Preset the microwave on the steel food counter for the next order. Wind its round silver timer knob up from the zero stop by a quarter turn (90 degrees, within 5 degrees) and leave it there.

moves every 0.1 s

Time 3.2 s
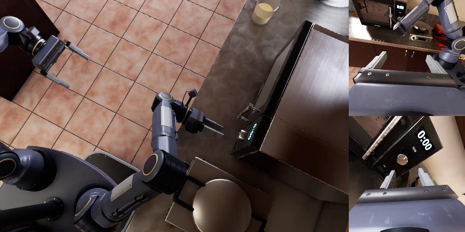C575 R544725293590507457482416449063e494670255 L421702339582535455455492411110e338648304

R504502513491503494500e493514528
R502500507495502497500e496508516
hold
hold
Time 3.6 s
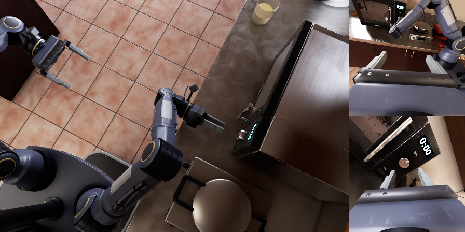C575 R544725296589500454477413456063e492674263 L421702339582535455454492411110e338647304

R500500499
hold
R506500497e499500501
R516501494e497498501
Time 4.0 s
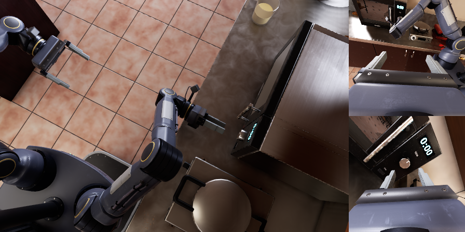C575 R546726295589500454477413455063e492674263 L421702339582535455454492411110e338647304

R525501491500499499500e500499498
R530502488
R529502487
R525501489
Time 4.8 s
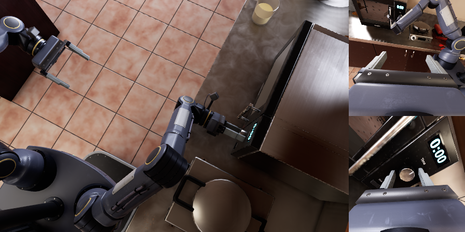C575 R563727289589500455477414455063e495674259 L421702339582535455454492411110e338648304

hold
R499499499500500500460
R499499500500500500460
R499499500500500500460
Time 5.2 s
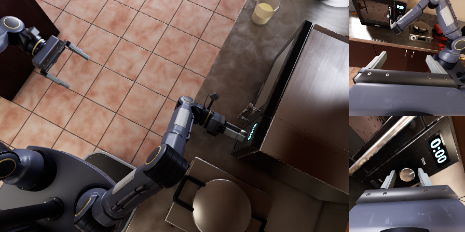C575 R563727289589500455477413456053e495674259 L421702339582535455454492411110e338648304

R499499499500500500460
R499499499500500500460
R499500499500500500490
R499500499500500500490
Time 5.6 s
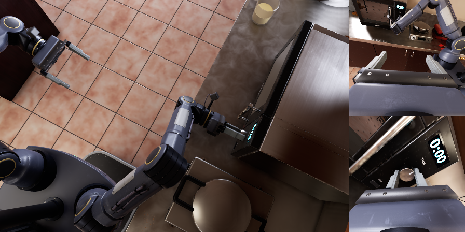C575 R563727289589500455477413456041e495674259 L421702339582535455454492411110e338648304

R499500499500500500490
hold
hold
hold
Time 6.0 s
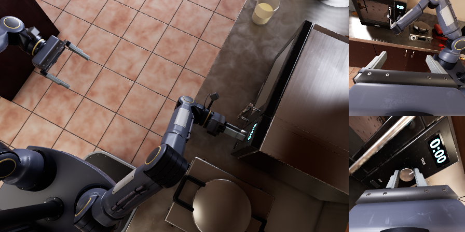C575 R563727289589500455477413456041e495674259 L421702339582535455454492411110e338648304

hold
R499500499506500497500
R499500499514500493500
R499500499523500489500
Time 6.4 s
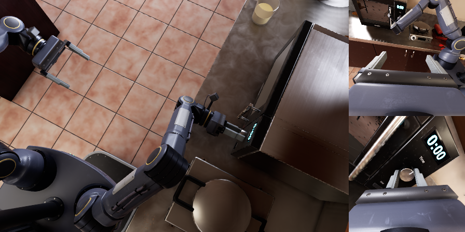C575 R563727289589499455471422444041e495674259 L421702339582535455454492411110e338648304

R499500499529500485500
R499500499535500482500
R499500499540500480500
R499500499542500479500
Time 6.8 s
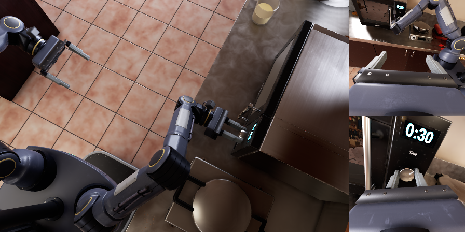C575 R563727289589499454456471415041e497675258 L421702339582535455454492411110e338648304

R499499499542499479500
R499499499539499481500
R499499499536499482500
R499499499529499486500
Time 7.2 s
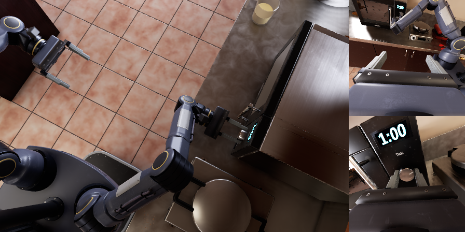C575 R563727289589499454456531415041e499677256 L421702339582535455454492411110e338648304

R499499499522499489500
R499499499514499493500
R499499499508499496500
hold
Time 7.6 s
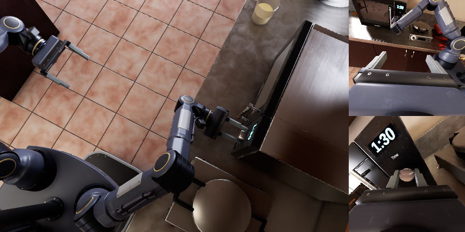C575 R563727289589500454460549423041e500677256 L421702339582535455454492411110e338648304

R499500499501499499500
hold
hold
R499499499500500500500
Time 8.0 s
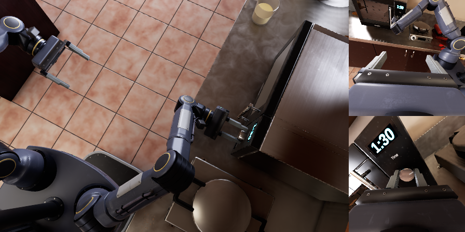C575 R563727289589500454461551423041e500677256 L421702339582535455454492411110e338648304

hold
hold
hold
R499499499500500500521
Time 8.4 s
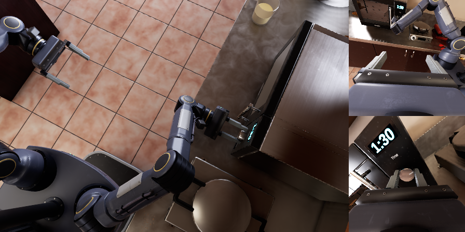C575 R563727289589500454461551423041e500677256 L421702339582535455454492411110e338648304

hold
hold
hold
hold
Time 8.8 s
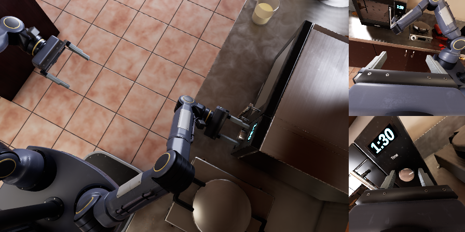C575 R563727289589500454460551423062e500677256 L421702339582535455454492411110e338648304

hold
hold
R495499502
R488499504499499500500
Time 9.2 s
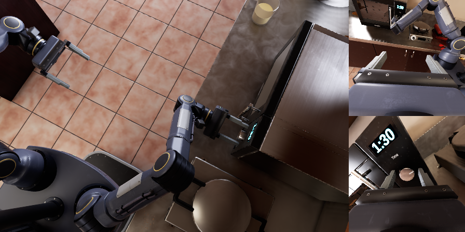C575 R562727290589500454461551423062e500677256 L421702339582535455454492411110e338648304

R480500509
R474499512500500500500
R471499514
R471500513
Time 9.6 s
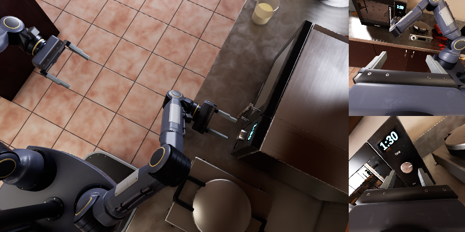C575 R552727294589500455461550423062e497677260 L421702339582535455454492411110e338648304

R477500510e489499515
R483499507e488497513
R491499503e492498508
hold
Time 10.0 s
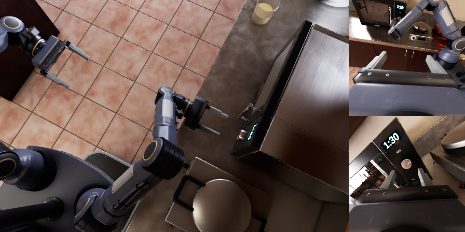C575 R545727298589500455461550423062e493676264 L421702339582535455454492411110e338648304

R500499499
hold
hold
hold
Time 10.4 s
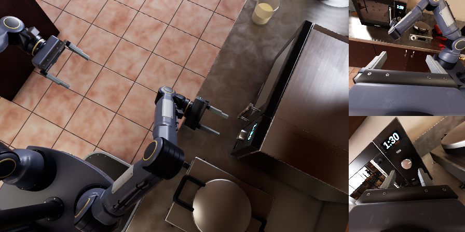C575 R545727298589500455461550423062e493676264 L421702339582535455454492411110e338648304

hold
R499499498
hold
hold
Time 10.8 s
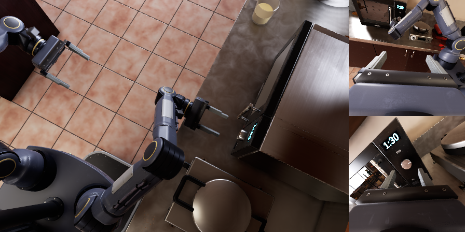C575 R545727298589500455461550423062e493676264 L421702339582535455454492411110e338648304

hold
hold
hold
hold
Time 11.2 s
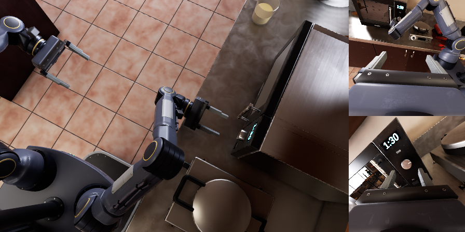C575 R545727298589500455461550423062e493676264 L421702339582535455454492411110e338648304

hold
hold
hold
hold
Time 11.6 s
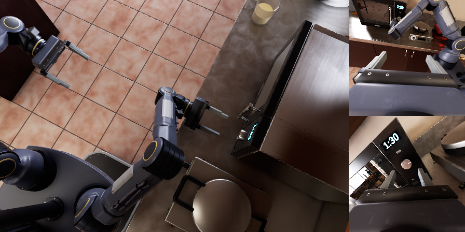C575 R545727298589500455461550423062e493676264 L421702339582535455454492411110e338648304

hold
hold
hold
hold
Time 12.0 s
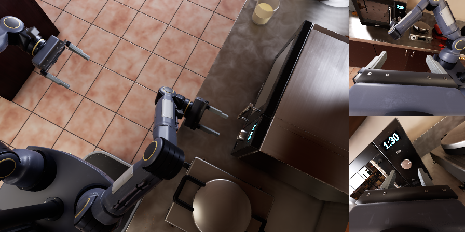C575 R545727298589500455461550423062e493676264 L421702339582535455454492411110e338648304

done
